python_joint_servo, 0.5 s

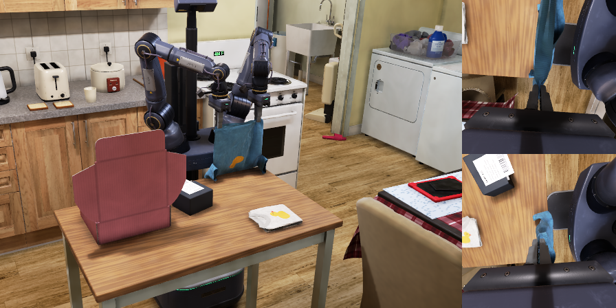R joints -38 14 4 105 -16 75 139, 327 -41 258, 0 0 -100, -100 0 0, 2. L joints -12 2 14 112 -19 76 -57, 327 151 258, -1 0 -100, -100 0 1, 3. Torso joints 537. Base. Camera 2046 -980 943, -80 47 -38, 49 87 3
right.servo_j([-0.662, 0.249, 0.072, 1.841, -0.287, 1.305, 2.418])
right.gripper.move(0.002)
left.servo_j([-0.214, 0.039, 0.248, 1.951, -0.326, 1.332, -1.001])
left.gripper.move(0.003)
torso.move(0.537)
base.move(0.000, 0.000, 0.000)

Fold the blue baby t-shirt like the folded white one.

right.servo_j([-0.566, 0.371, 0.016, 1.774, -0.322, 1.211, 2.302])
right.gripper.move(0.001)
left.servo_j([-0.194, 0.236, 0.223, 1.858, -0.391, 1.226, -0.992])
left.gripper.move(0.002)
